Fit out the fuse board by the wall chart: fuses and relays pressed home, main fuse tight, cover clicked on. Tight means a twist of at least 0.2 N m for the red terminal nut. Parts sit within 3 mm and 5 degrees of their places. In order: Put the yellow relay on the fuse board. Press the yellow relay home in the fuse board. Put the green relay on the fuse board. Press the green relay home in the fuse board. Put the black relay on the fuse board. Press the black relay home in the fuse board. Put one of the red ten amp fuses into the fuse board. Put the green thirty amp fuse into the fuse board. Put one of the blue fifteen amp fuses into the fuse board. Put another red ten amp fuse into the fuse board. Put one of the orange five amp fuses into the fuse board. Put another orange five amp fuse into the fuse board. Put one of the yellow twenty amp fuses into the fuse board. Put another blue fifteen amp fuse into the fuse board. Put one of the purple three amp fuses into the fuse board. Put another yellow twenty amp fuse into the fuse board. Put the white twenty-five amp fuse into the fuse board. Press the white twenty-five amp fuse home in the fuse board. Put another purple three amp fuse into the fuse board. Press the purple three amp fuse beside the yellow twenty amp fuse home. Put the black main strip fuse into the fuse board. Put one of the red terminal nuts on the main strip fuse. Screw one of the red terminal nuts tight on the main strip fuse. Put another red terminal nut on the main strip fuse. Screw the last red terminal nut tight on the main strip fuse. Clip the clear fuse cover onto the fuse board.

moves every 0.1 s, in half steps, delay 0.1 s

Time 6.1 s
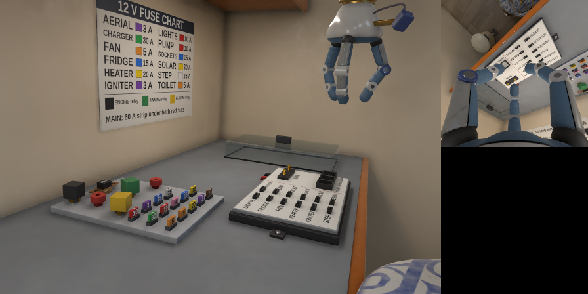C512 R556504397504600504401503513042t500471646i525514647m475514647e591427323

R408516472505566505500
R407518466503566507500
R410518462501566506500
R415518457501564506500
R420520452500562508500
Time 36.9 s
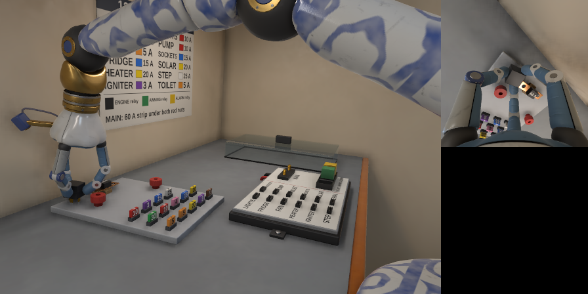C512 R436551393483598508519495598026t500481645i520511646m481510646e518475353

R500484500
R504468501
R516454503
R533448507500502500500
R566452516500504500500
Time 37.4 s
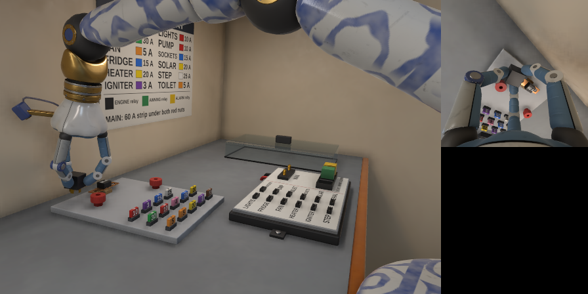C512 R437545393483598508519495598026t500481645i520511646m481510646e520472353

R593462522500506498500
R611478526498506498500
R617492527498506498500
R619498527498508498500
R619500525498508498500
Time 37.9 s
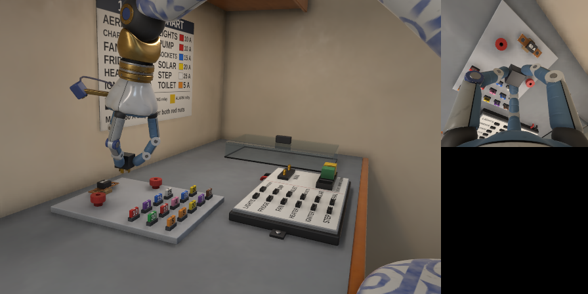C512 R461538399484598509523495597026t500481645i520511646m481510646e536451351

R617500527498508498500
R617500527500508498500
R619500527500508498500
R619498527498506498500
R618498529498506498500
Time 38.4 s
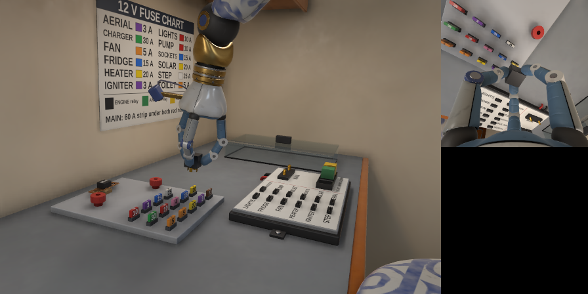C512 R493538407485598510530495595026t500481645i520511646m481510646e554439349

R617500527498508498500
R617500527498508498500
R617500527498508498500
R617500527500508498500
R617498527501508496500
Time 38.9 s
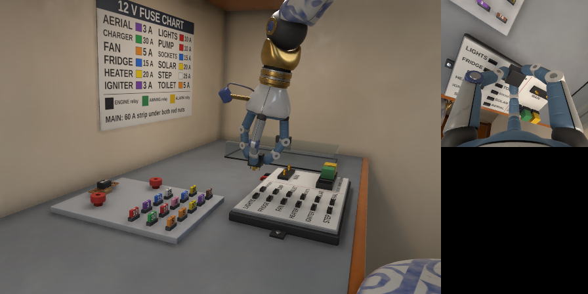C512 R525538414486598510537496593026t500481645i520511646m481510646e568433348

R617498527499508496500
R613502526498506498500t500509496m518492491
R599510523500506498500
R580518519500506498500
R547526512
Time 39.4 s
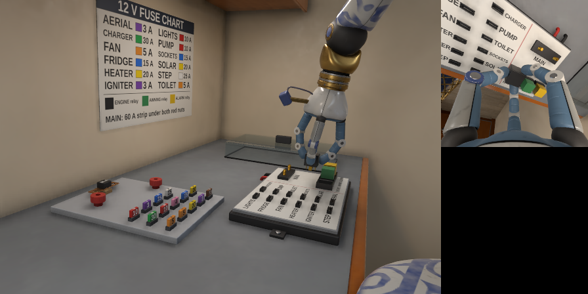C512 R555538421488599511543495590026t500481645i520510646m481510646e576432348

R522528505
R506518501
R500506500
hold
hold
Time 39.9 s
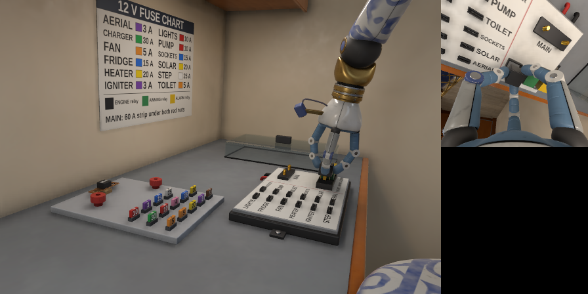C512 R561544423488599511544495590026t500481645i520510646m481510646e577433352

R500500500500500498500
R500504500503500497500
R500506498503498497500
R500506498503498497500
R500506500503498497500
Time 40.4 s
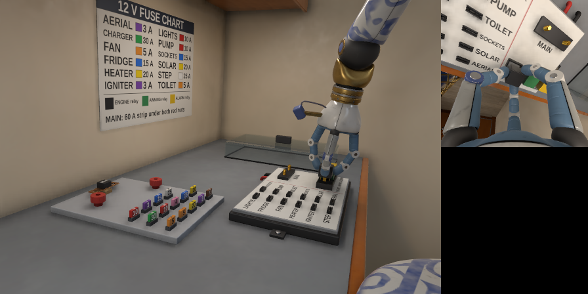C512 R561545423490599512543493590026t500481645i520510646m481510646e576433351

R500508500
R500506500
hold
hold
Rt500504499i491496497m509496496
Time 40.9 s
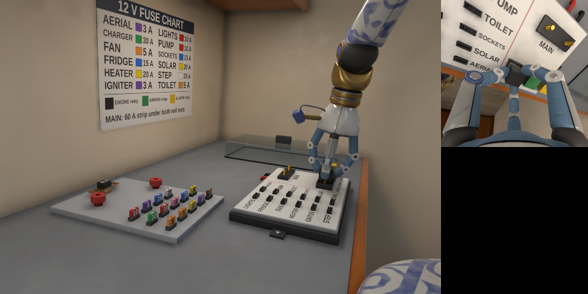C512 R562546423492599513542491590026t500481645i520510646m481510646e575433352

Rt500499500i499500500m501500500
Ri501500500m499500500
Rt500499500i501501500m499501500
R500500500t500498500i502501500m499501500
Rt500497500i502502500m498502500
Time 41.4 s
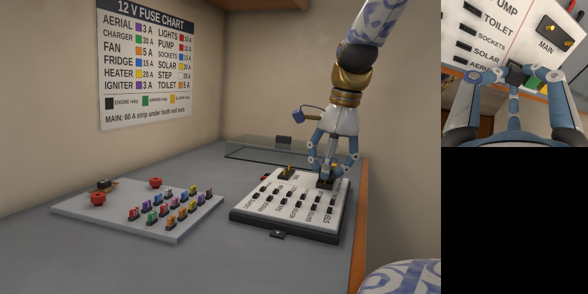C512 R562546423492599513542491590030t500479646i522511647m479510646e575433352

Rt500497500i503502500m497502500
Ri501501500
Rt500497500
Rt500497501i500501500m499501500
Rt500497501m500501500
Rm500501500
hold
Rt500499500
R500490500
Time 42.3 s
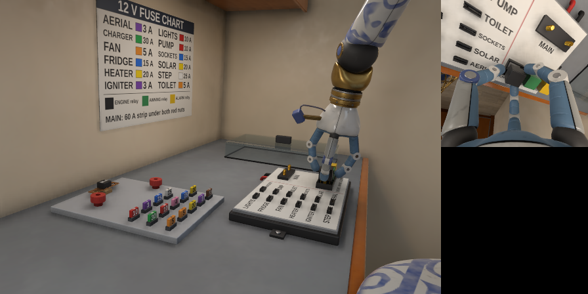C512 R562546423492599513542491590039t500473647i524514647m476513647e575433352

R500472500
R500462500497500497500t500502499i497499499m503499499
R499468504489500494500t500507498i492495497m508496497
R499484506484500490500t500504500i496498500m504498500
R499498506482500488500t500502499i497498499m503498499
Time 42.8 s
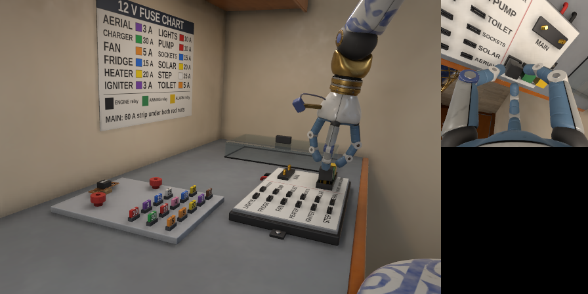C512 R562540423494599510542494590034t500475646i521512646m479512646e576432350

R500504502486500491500t500499501i501501501m498501501
Rt500505501i496498501m503498501
R500502500t500509501i492495501m508496501
Ri494496501m507496501
Rt500505498i494496497m507496497
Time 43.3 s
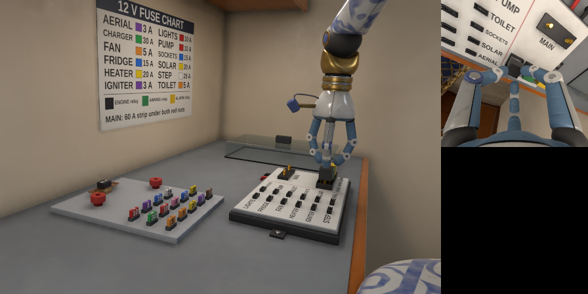C512 R562540423500600500542500591023t500481647i516510647m483510647e573435355

Rt500501500i498499500m501499500
Rt500502500i497498499m503498499
Rt500506498i492496497m507496497
R500502500t500501501i499500501m500500501
R500508500t500501499i498499499m502499499
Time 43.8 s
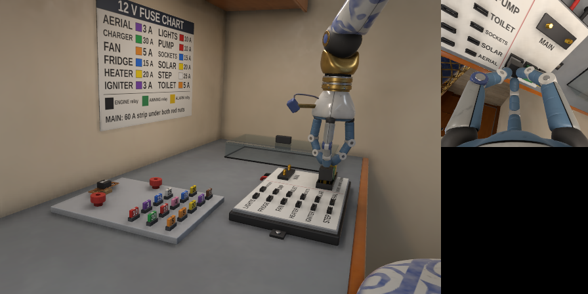C512 R562540424500600500542500591007t500488646i509505645m490506645e573435355

R500512500t500505498i494496497m506496497
R500514500t500499501i502501501m499501501
R500516500m497502502
R500520500i504503502
R500520500t500496502i504503502m497502502
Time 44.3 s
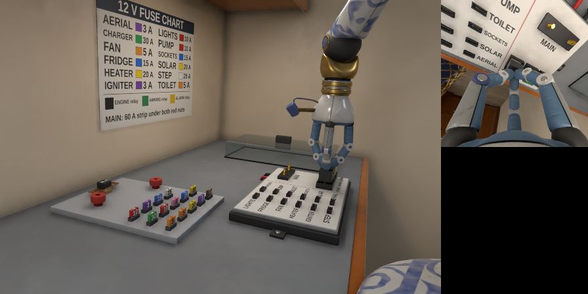C512 R562542423500600501542500591003t500490645i508504645m492504645e572435356

R500522500i505503503m496503503
R500524500t500495503i505503503m495503503
Ri506503503
Rt500493504i507503504m494503504
Ri507503504m493503504
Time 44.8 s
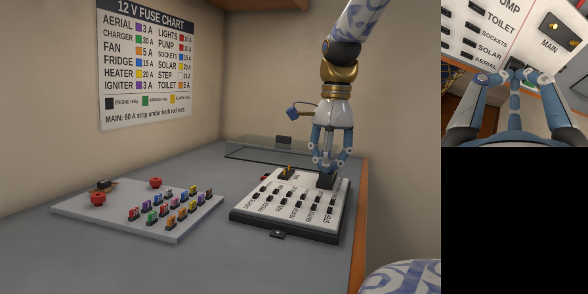C512 R562544423500600501542500591003t500491645i508505645m492505645e572436357

Rt500492504i508504504
Rt500491504m492503504
Rt500490504i509504504m491503504
R500510500t500490505
R500494500t500489505i510505505m490504505
R493480494498496500500t500483504i515508504m486507504
R480472488500490500500i509505501m491505501
R456476478500476500500t500500498i500500498m500501498
R426488466500458500500t500506498i495497498m504498498
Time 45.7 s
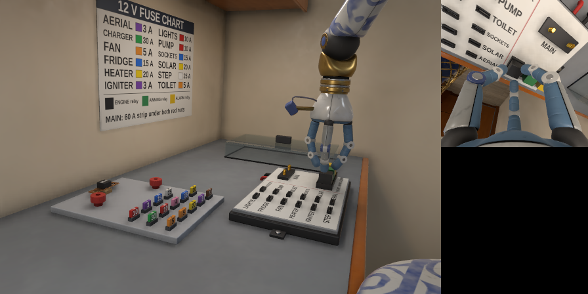C512 R560540422500600500539500592031t500475649i520512649m480511649e572435354

R405498455500446500500t500507498i495497498m505498498
R394500449500442500500
R391498446500438500500t500502499
R388500448500438500500
R388500448498438500500
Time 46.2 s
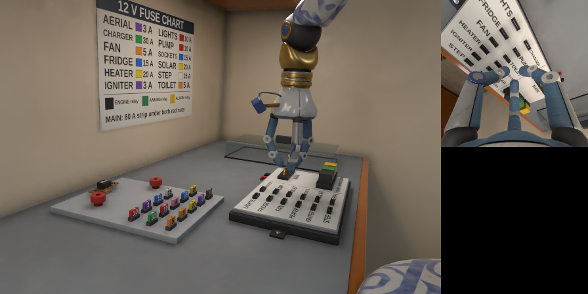C512 R535539410500600501491499600020t500482647i516509647m484509647e568434349

R389500446498438500500
R389500446500438502500e470512506
R389500446500438502500
R390500448500438502500
R388500448500438502500
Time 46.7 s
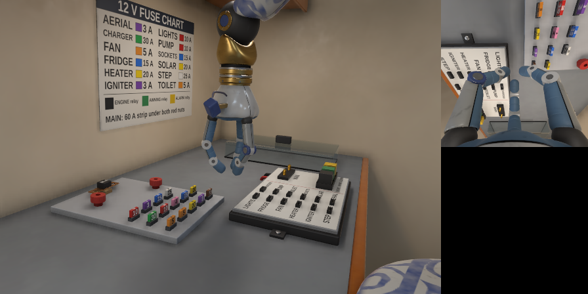C512 R505539395501600500438500578020t500483647i516509647m485509647e559436349

R398510450500442500500
R411526457500450500500
R435536470500464502500
R466538485500480502500
R489528494
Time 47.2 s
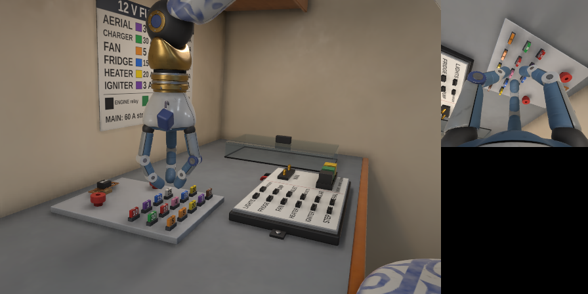C512 R480543383501600500408500540020t500483647i516509647m485509647e546444352

hold
hold
hold
R502508502
R502516502
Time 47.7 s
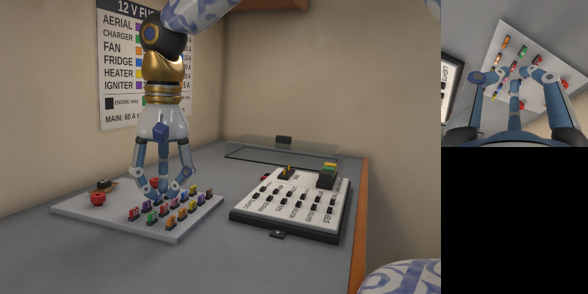C512 R479547382500600500407500537020t500483647i516509647m485509647e544446353

R502522502
R500522500t500503500i497499500m503498500
R500520500t500505500i495497500m505497500
R500516500t500505500
R500510500t500505500i495497500m505497500
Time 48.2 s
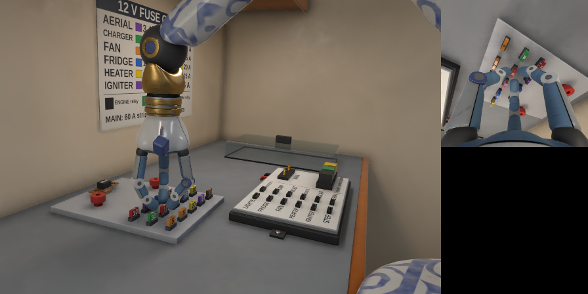C512 R479552383500600500407500537015t500485647i514508647m487508647e543447354

Rt500505500i495497500m505497500
Rt500502499i497498498m503498498
Rt500506497i493495495m507495495
Rt500510494i488492492m511492492
R500498500t500511494i488492492m511492492
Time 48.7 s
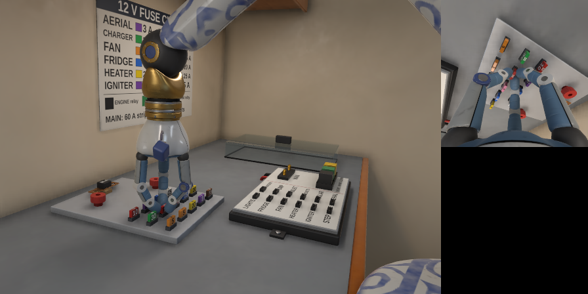C512 R479553383500600500407500537006t500488647i509506646m492506646e542448354

R500490500t500512494i491493494m509493494
R500484500m510493494
R500482500i490493494
R500482500t500511494
hold
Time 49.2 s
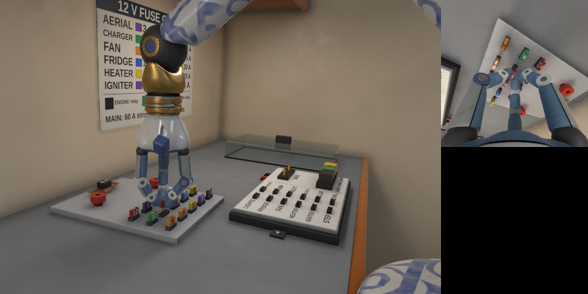C512 R479551383500600500407500537002t500489647i506505645m494505645e543447353

hold
hold
R511490506t500515492i486490490m514490490
R526478514t500525484i475484478m525484478
R548464523t500533474i466479463m534479463
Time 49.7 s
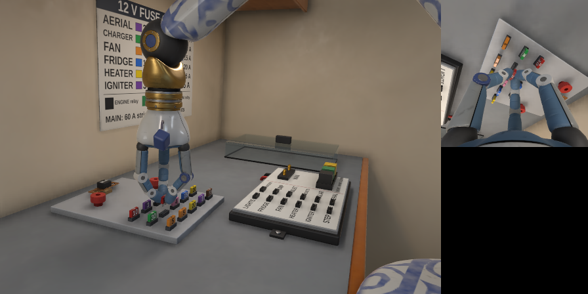C512 R480549383500600500407500537001t500489647i506505645m494505645e544446353

R569458531500502500500t500533474
R587464541500504500500i466478463m534478463
R600478548t500532476i466478463m534478463
R606490551498502498500
R602498548498504498500
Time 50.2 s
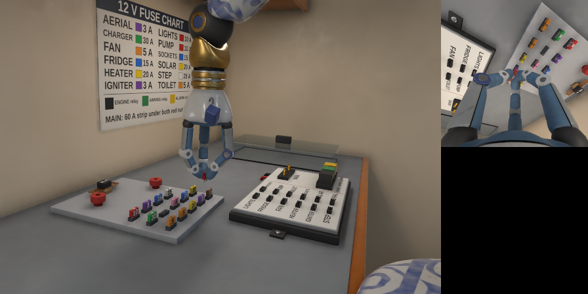C512 R499540393499600501408499539000t500490645i505505644m495505644e558438351

R589510543
R570518535500502500500
R542526521
R519528508
R506518501
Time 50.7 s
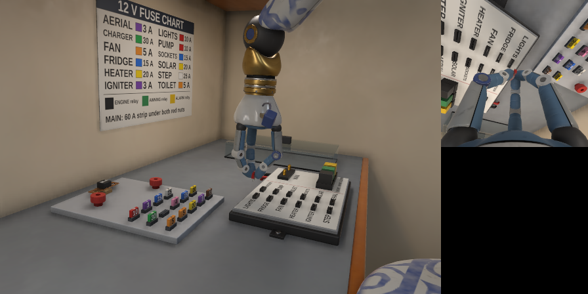C512 R520543403499600500409499541000t500490645i505505644m495505644e566436353

R502506500
hold
hold
R499508496
R499516494
